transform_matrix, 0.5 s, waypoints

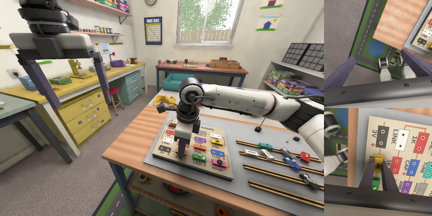R 411 -159 54, 0 0 -100, 85 -53 0, 19. L 485 147 278, 0 0 -100, 0 -100 0, 128. Base. Camera 155 -20 431, 83 -19 -53, -22 -97 0
right matrix: 0.529 0.848 0.003 0.411 0.848 -0.529 -0.002 -0.159 0.000 0.004 -1.000 0.054; gripper: 0.019
left matrix: 1.000 0.000 0.003 0.485 0.000 -1.000 -0.001 0.147 0.003 0.001 -1.000 0.278; gripper: 0.128
base: 0.000 0.000 0.000

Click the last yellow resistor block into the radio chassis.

right matrix: 0.527 0.850 -0.004 0.411 0.850 -0.527 0.003 -0.159 0.000 -0.005 -1.000 0.040; gripper: 0.000
left matrix: 1.000 0.001 0.001 0.487 0.001 -1.000 0.000 0.147 0.001 0.000 -1.000 0.277
